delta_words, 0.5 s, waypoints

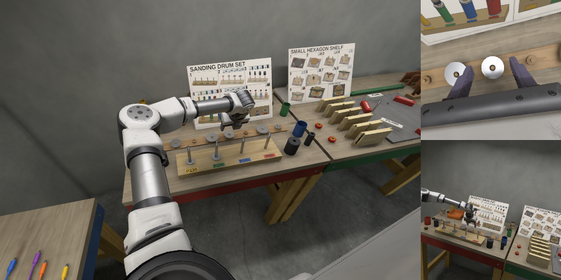R 91 562 634, -10 90 43, 97 0 24, 66. Base. Head -24 46. Camera 628, 0 71 70, 100 0 0

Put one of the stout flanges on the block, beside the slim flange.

R left 1 down 37
